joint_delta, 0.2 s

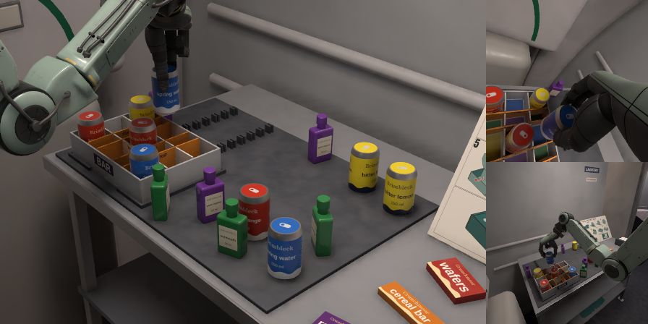R joints 16 17 105 23 -92 -34, 630 -63 1043, 0 0 -100, 91 42 -1, 45, tips 19 22 149, 31 86 150, 8 87 150, -14 52 67. Torso joints 790. Camera -464 -716 1556, 80 36 -49, 40 -91 -1

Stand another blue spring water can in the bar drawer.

R502490484505525490485t501515497i499492499m500493498r500500500
